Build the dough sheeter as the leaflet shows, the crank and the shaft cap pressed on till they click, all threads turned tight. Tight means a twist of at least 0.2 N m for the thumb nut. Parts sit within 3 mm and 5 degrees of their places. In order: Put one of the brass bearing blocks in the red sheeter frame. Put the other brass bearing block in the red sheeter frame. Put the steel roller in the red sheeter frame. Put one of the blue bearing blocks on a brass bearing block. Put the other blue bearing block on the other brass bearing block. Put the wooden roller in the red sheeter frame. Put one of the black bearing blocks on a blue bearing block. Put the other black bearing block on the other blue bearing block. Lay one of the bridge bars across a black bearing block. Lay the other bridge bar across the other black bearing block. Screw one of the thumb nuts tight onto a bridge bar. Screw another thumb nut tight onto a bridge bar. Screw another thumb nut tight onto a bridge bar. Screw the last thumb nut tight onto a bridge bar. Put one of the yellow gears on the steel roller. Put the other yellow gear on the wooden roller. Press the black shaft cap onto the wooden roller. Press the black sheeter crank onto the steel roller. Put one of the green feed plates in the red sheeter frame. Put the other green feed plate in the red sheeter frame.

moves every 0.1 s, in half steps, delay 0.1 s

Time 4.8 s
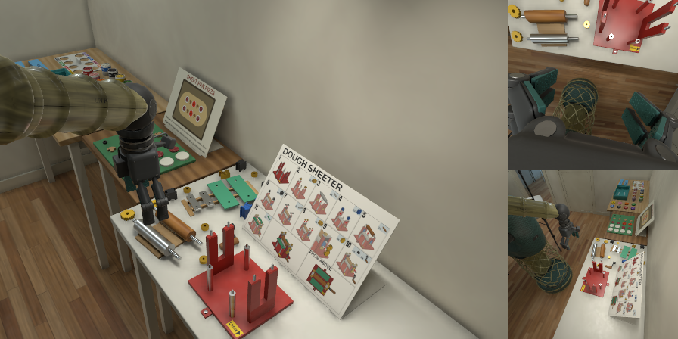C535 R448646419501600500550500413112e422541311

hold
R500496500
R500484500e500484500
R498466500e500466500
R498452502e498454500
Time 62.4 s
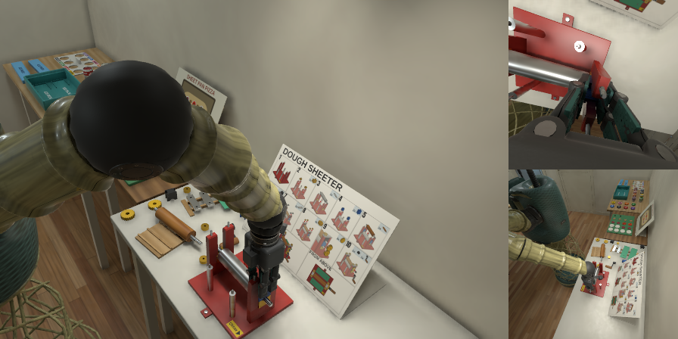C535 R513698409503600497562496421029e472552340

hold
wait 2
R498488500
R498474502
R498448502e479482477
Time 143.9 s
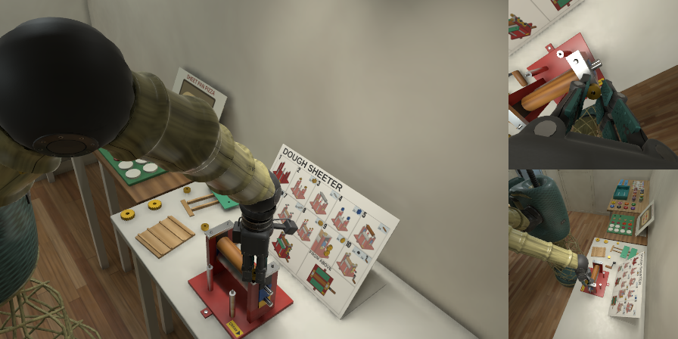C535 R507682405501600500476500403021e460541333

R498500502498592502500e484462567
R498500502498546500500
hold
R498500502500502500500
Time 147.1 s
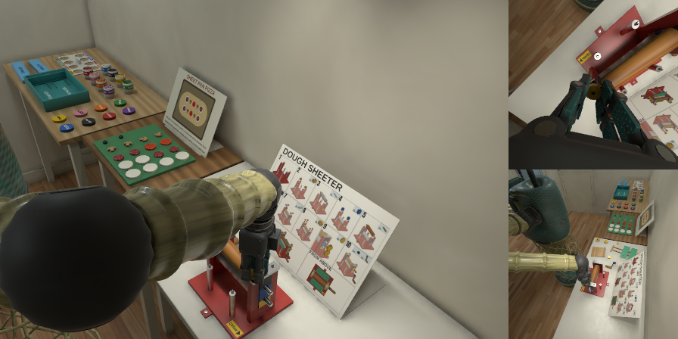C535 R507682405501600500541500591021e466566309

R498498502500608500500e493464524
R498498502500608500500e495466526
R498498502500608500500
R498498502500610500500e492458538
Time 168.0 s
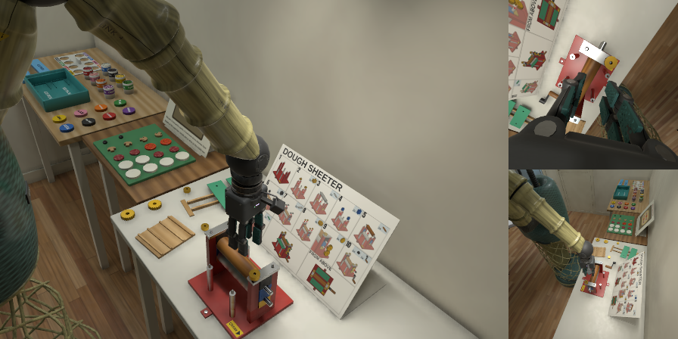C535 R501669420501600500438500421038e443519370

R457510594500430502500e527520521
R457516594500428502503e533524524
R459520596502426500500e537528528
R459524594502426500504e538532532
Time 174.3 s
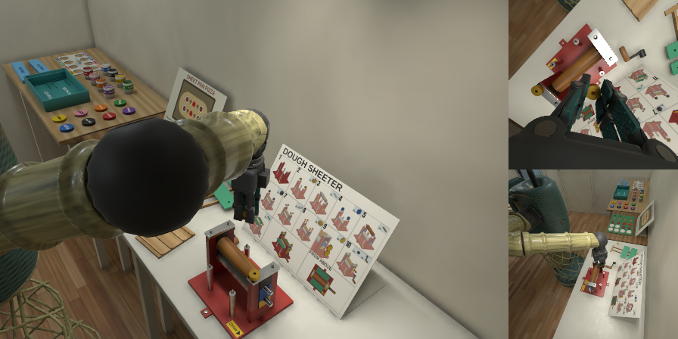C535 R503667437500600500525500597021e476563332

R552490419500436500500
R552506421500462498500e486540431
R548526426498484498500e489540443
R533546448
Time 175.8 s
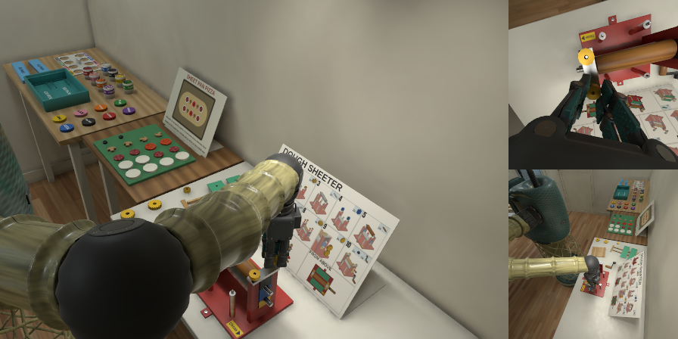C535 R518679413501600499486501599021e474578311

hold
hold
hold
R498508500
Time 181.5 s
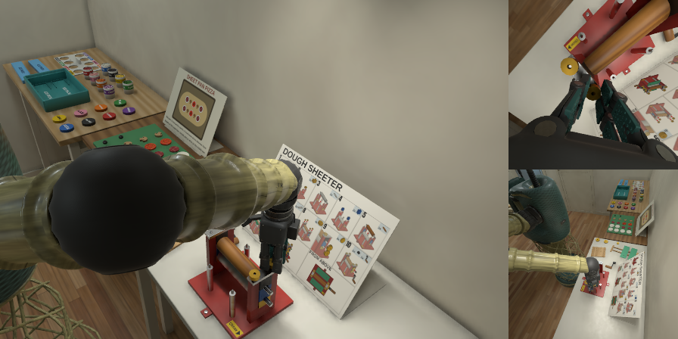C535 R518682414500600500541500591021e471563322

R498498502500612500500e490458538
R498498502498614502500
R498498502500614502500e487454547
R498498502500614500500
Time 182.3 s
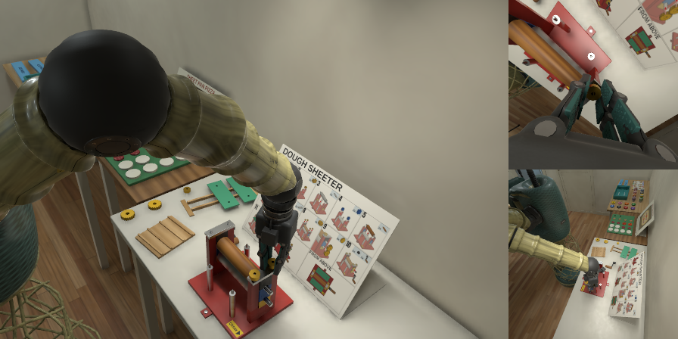C535 R518682414500600500587500450021e466544341

R496500502498612500500
R496500502500612502500
R496500502500612502500
R496500502498614502500e477468589
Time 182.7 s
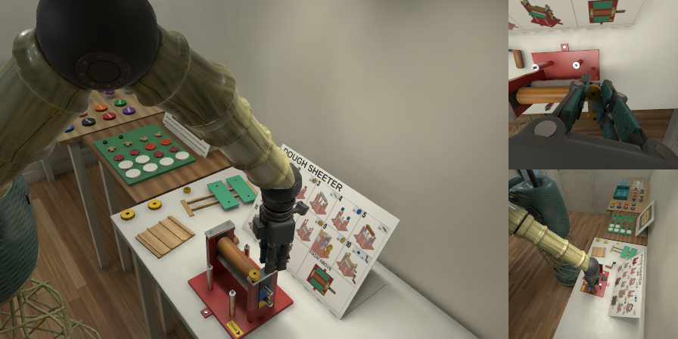C535 R518682414501600501521500402021e461535358

R496500502498612502500
R496500502498612502500
R496500502498602502500e478484579
R496500502498560500500
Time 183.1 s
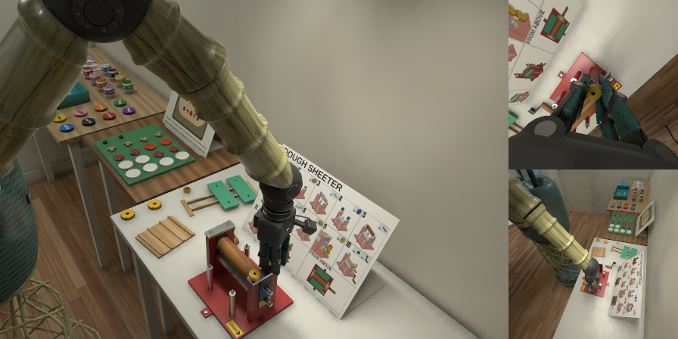C535 R518682414500600501441501419021e456529376

R496500502498520500500
hold
hold
R496500502500452502510
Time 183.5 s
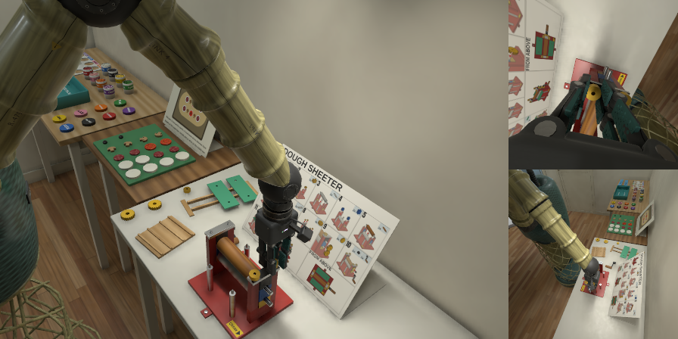C535 R518682414501600500421501438021e454527382

R496500502500406502508e522516427
R496500502500386502500
R500500500500384500500e527528407
R500500502502386500500
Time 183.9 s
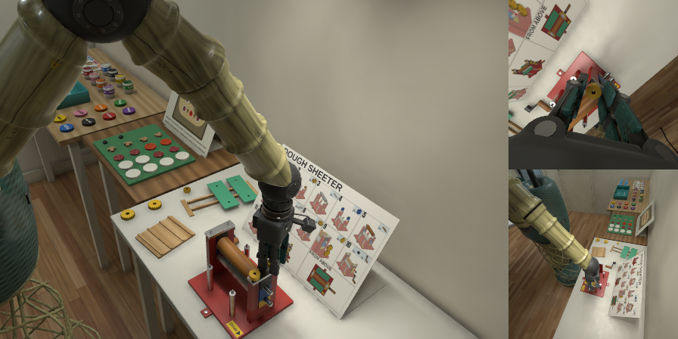C535 R518682414500600500464500407029e457530371

R500500502502388500500
R500498500500388500500
R500498500500388500500e524544419
R500498502500388500500
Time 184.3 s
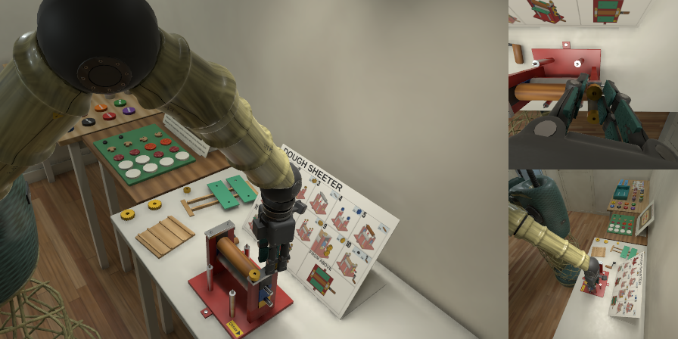C535 R518682414500600500546500411029e463537353

R500500500502388500500
R500500500502390500500e520552431
R500500502500388500500
R498500502500386500500e517550445
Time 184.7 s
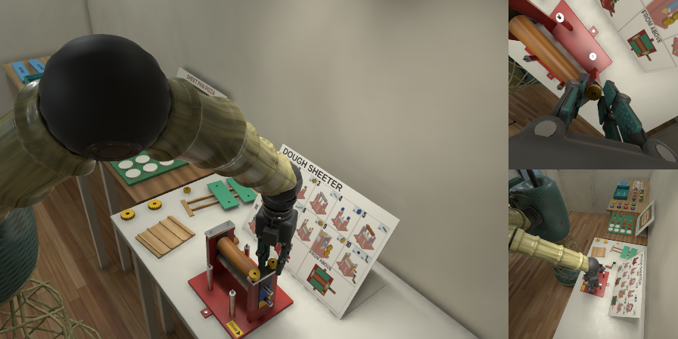C535 R518682414500600500597500474029e467547337

R498500502502388500500
R500500500502388500500e513548453
R500500500500388498500
R500498502500388498500e510542464
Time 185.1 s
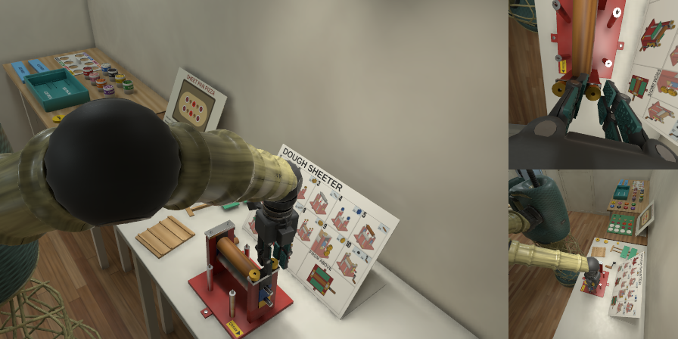C535 R518682414500600500584500554029e470558326

R498498502500390500500
R498500500500394500500
R500500500500398500486e507534476
R500500502500464500500
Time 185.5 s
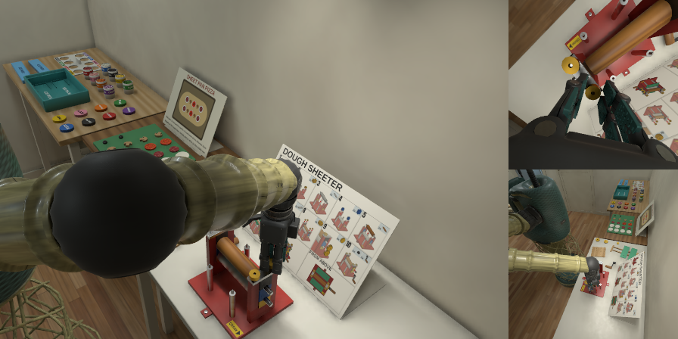C535 R518682414501600500518500598029e472565320

R500500502502550500500
R498500502500596500500e493470518
R498500502500606500500
R498500502500608500500
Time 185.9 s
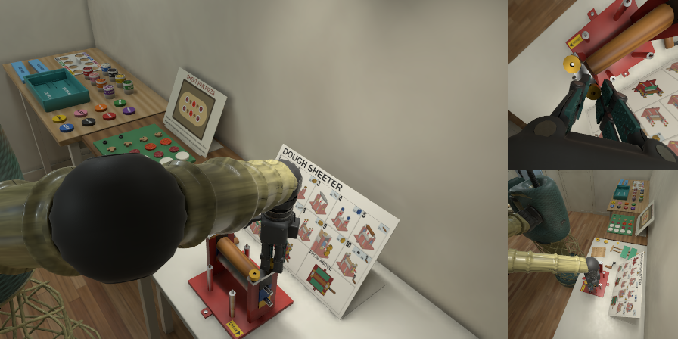C535 R518682414500600500533500595021e472565320

R498500502500608502500e492462536
R498500502500610502500e492464538
R498500502498612502500e490458544
R498502502498612502500
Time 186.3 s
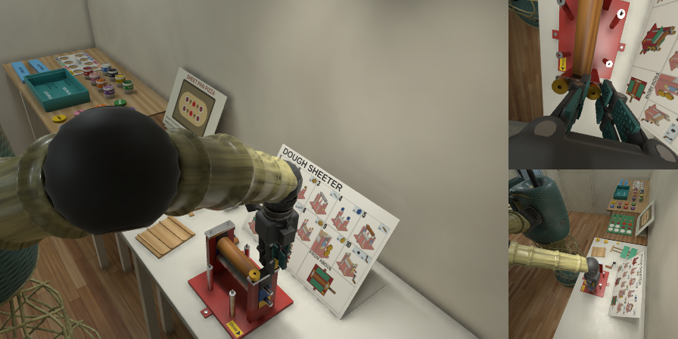C535 R518682414500600501591499542021e470556327

R498502502498614500500e487452555
R498502502498612500500
R498502502500612502500
R498502502500612502500e480454571
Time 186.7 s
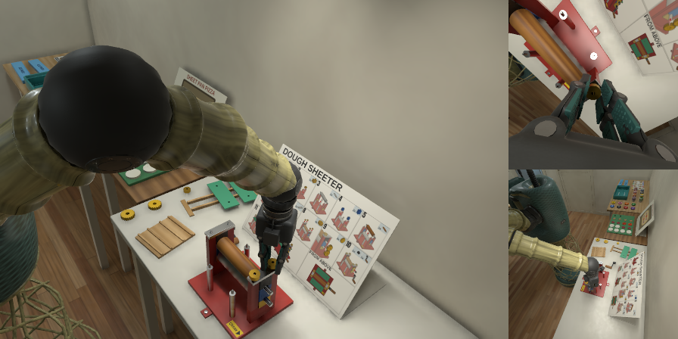C535 R518682414501600500592499461021e467546338

R498502502498612502500e480456575
R496502502498614502500
R496502502498612502500e480460585
R496502502498612502500
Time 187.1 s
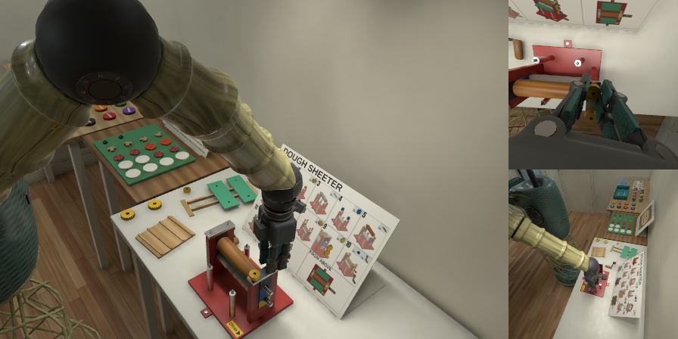C535 R518682414500600501533501405021e462536353

R496502502498612502500e477470589
R496502502498612502500
R496502502496612502500e477480591
R496502502496562500510
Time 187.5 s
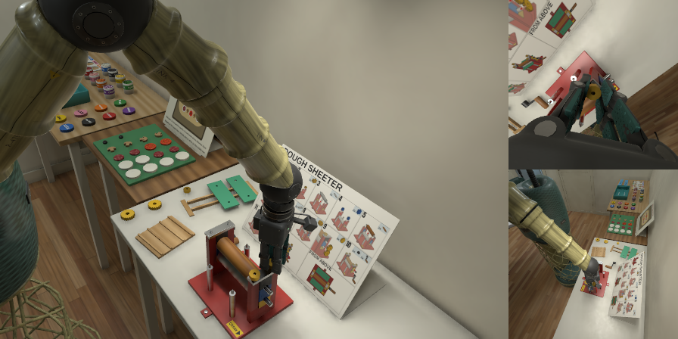C535 R518682414500600501452501412021e457530371

R496502502498474500508
R498502500500410502500
R502500498500390502500e527526413
R502500500500386500500
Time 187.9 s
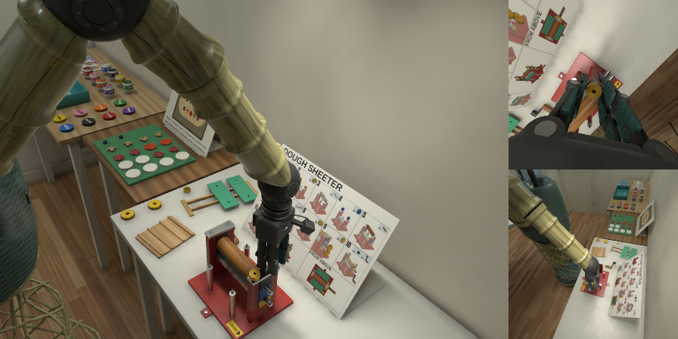C535 R518682414500600500455500411029e457530371

R500498502500386500500
R498498502500388500500e524538415
R498498502502390500500
R500500500502388500500
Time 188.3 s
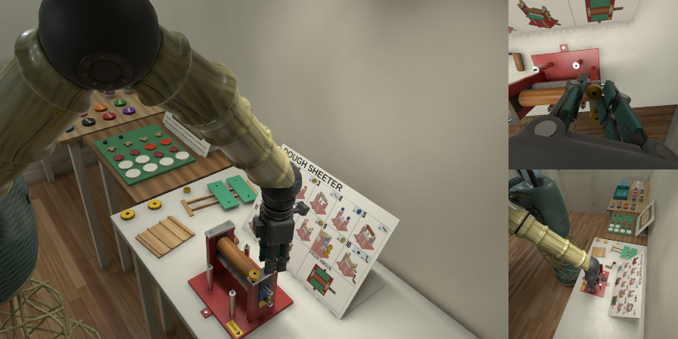C535 R518682414500600499537499407029e463537353

R500502500502388500500e520550427
R500500502500388500500
R500498502500388498500e517552437
R498498502502388500500
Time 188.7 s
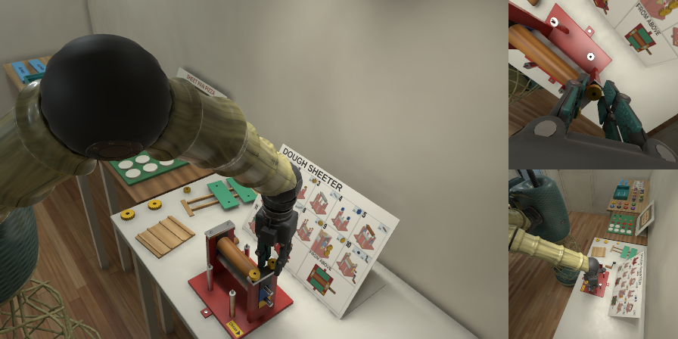C535 R518682414500600500597500474029e468550334

R498502500502388500500
R500500500500388500500e512544457
R498500502500390500500
R500498502500392500500e510540462
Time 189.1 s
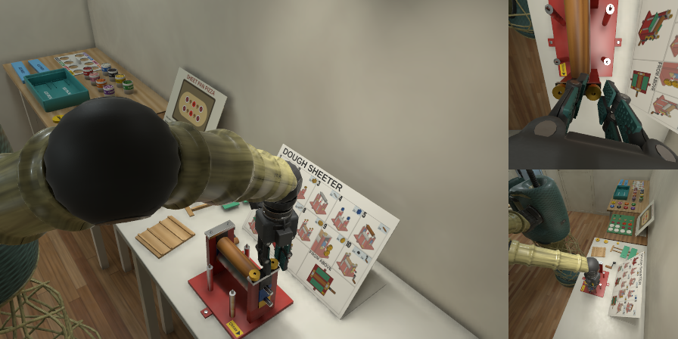C535 R518682414500600500584500554029e471559325

R500500500500392500500
R500500500502394500500
R498500502502394500500e507536472
R498498502500406498500
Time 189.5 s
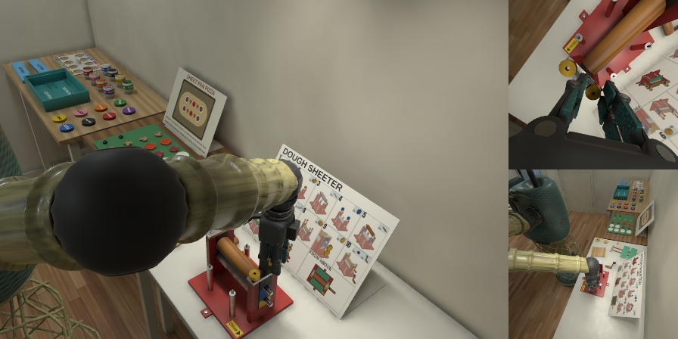C535 R518682414500600500530500596029e472565320

R500500500500444498500
R500500500500482500500
hold
hold
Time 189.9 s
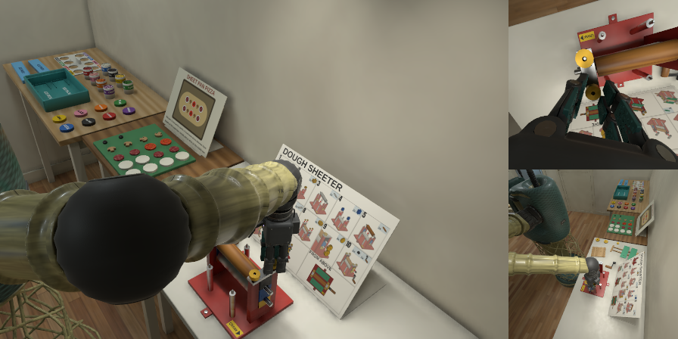C535 R518682414500600500486500599029e473569317

R498500502500546500486e498492506
R498500502500590500500
R498498502500606500500e493468522
R498498502500606500500
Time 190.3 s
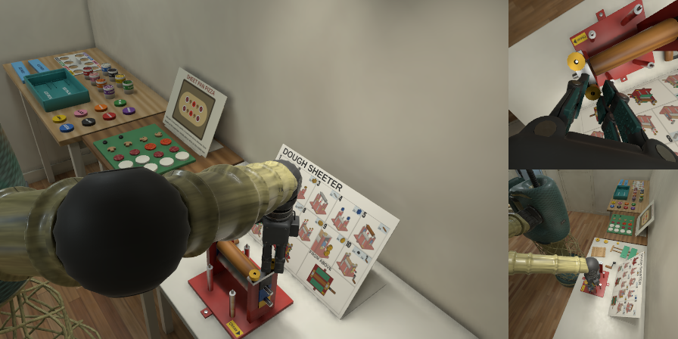C535 R518683414500600500518500598021e472567319

R498498502500608500500e492464530
R498498502500608500500
R498498502500610502500e490460538
R498498502498612502500e490458542
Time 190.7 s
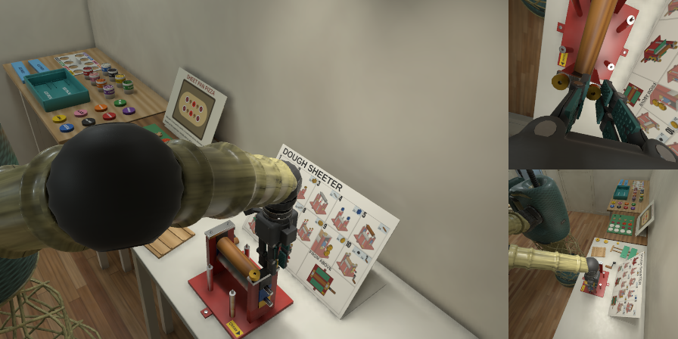C535 R518682414501600500582499557021e471559325

R498500502498612502500
R498500502498612500500e485452553
R498500502498614500500
R498500502500614502500
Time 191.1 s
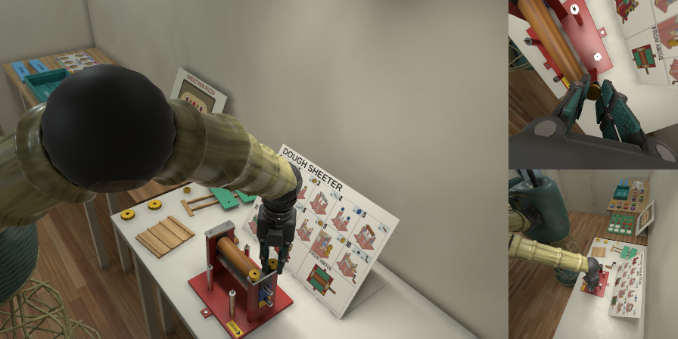C535 R518682414500600500597500478021e468550334

R498500502500612502500e482452569
R496500502498614502500e480454573
R496500502498612502500
R496500502498612500500e478460583
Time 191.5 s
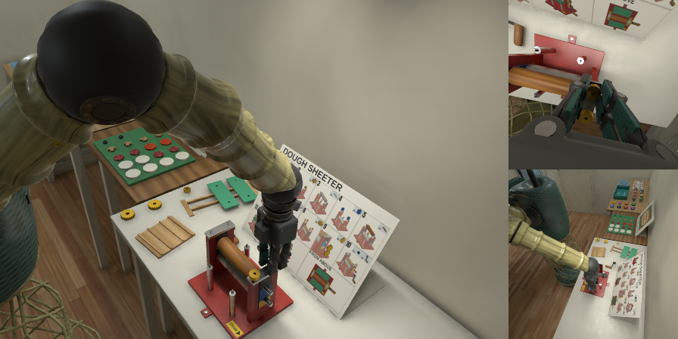C535 R518682414500600501548500412021e464539349

R496500502498612500500
R496500502498612502500
R496500502498614502500e477474591
R496502502498610502510
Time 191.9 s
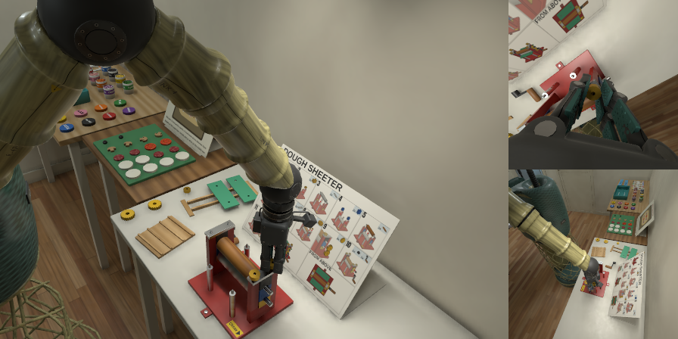C535 R518682414500600501458501409021e458530370

R496500502498546500508
R498500502498456500500
R500500498500402500500e524522425
R502502498500388500500
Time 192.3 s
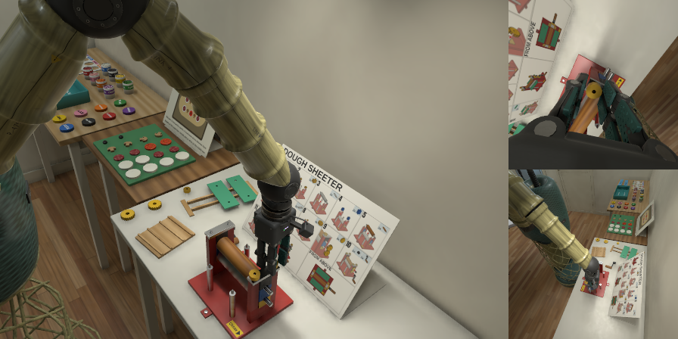C535 R518682414501600500441500419029e457529373

R500500500500386500500e527534409
R498498504500388500500
R498498502500388500500
R500498500500388500500e522546419
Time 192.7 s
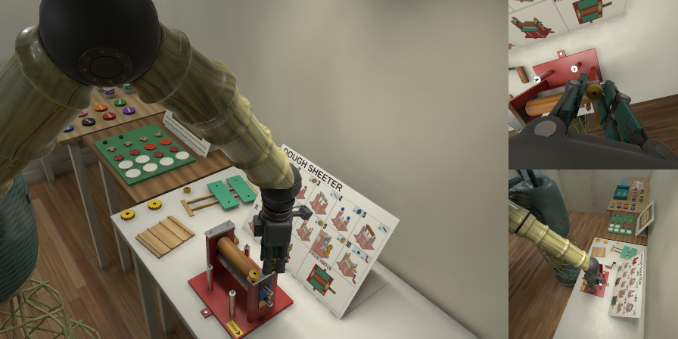C535 R518683414500600500520500402029e462536355

R502500500500388500500
R500500500502386500500
R498498502502388500500e517550435
R498498502500388500500
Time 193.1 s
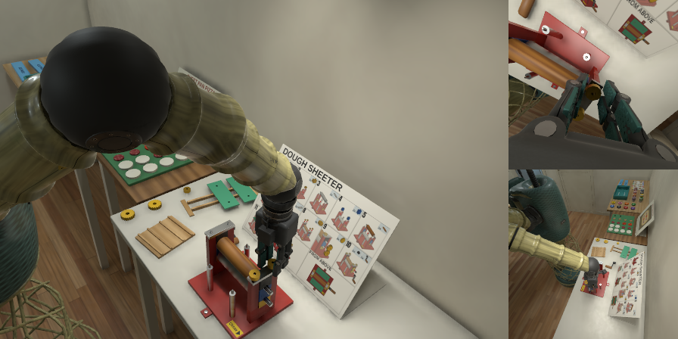C535 R518682414500600500591500459029e468549335

R500500500500390500500e517550449
R500500502500388500500
R498502500500390500500e512546457
R498500500500392500500
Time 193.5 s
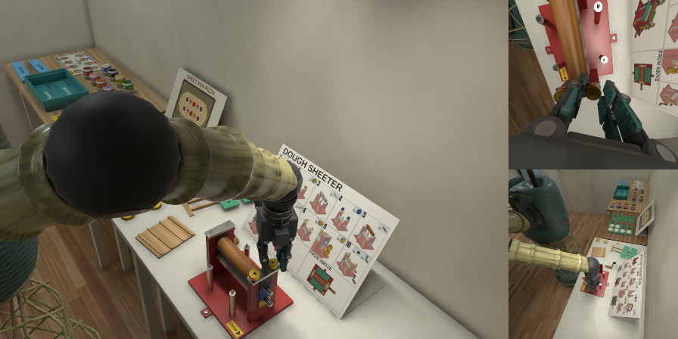C535 R518682414500600500595500530029e470556328

R500500500502392500500e508542464
R500498502502394500500
R498500502500394500500e507536472
R500500502500394498500
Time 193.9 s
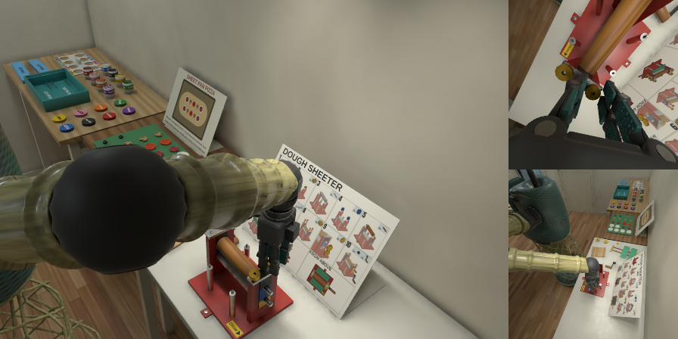C535 R518682414500600500544500590029e472565320

R500500500500434500486
R498500500500516500500e500498500
R498498502500580500500
R498498502500606500500
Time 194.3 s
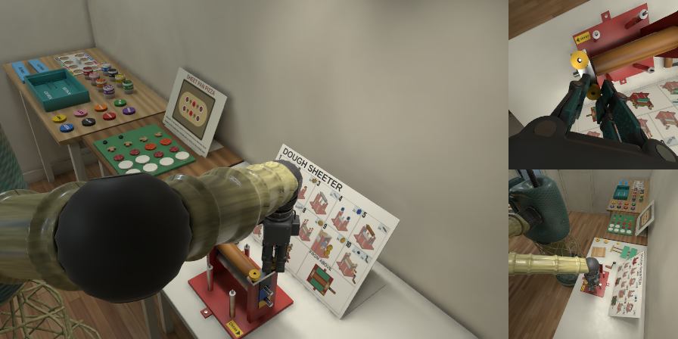C535 R518683414500600500507500600021e473569318

R498498502500610500500e493466526
R498498502500608500500
R498498502500608500500e490462532
R498500502500610500500
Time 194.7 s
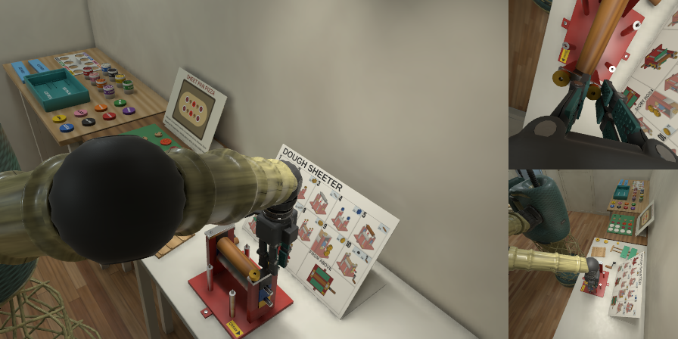C535 R518683414500600500575500566021e471561323

R498500502500612500500e490458542
R498500502498612502500
R498500502498612502500e487454553
R498500502498612502500
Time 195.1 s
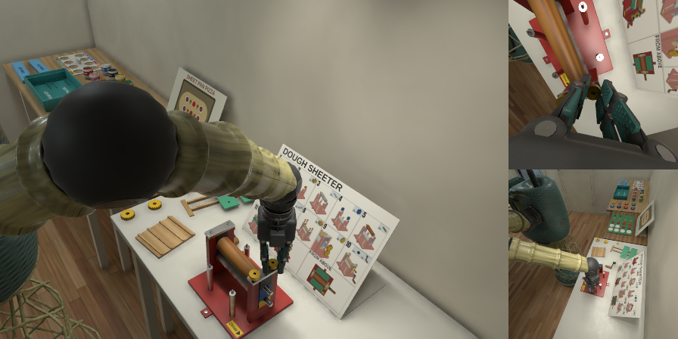C535 R518683414500600500599500489021e469552332

R498500502500612500500e483452563
R498500502498614500500
R498500502498612502500e480456575
R496500502498612502500
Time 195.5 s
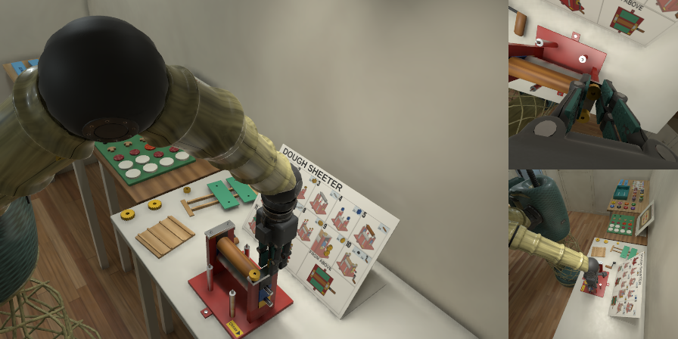C535 R518683414500600500559500419021e465542345

R496500502498612500500e478460581
R496502502498612500500
R496502502498612502500
R496502502498612502500e477474589
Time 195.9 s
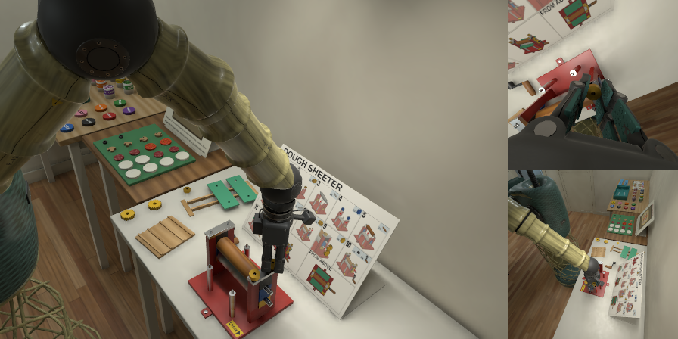C535 R518682414501600501479501402021e460533361

R496502502498602502500
R498502502498562500500
hold
hold
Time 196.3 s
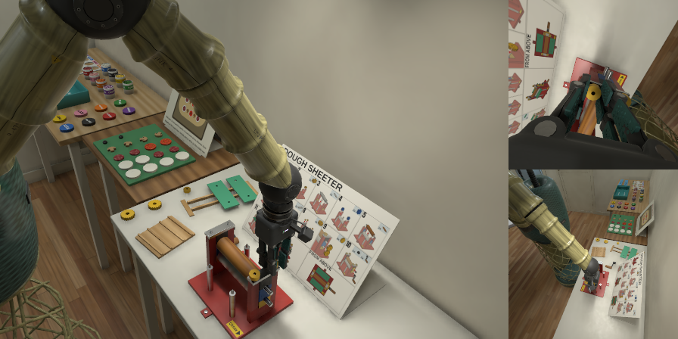C535 R518682414501600500422501437021e456529376

R498500502500492502510
R498500502500452502508
R496500502500410500500e522520431
R496500502500390500500
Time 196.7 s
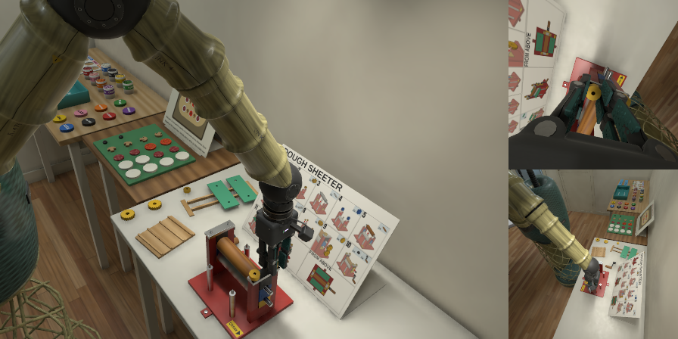C535 R518682414500600500430500428021e457529374

R498500502500386502500e527534407
R498500502502384502500
R500500502502386500500
R500500500502386500500e524544417
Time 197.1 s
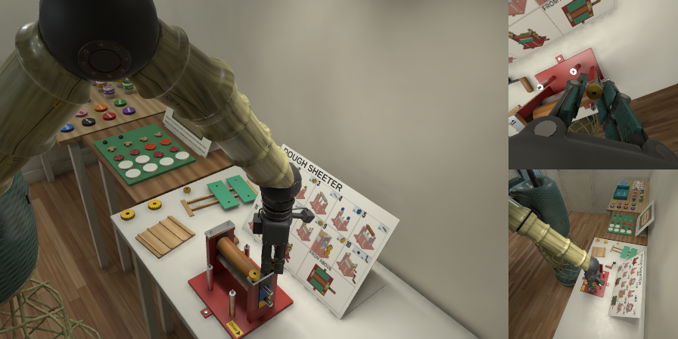C535 R518683414500600500516500401029e463538352

R500498502500386500500
R500500500500388500500e522550425
R500500502502388500500
R500500500502388500500
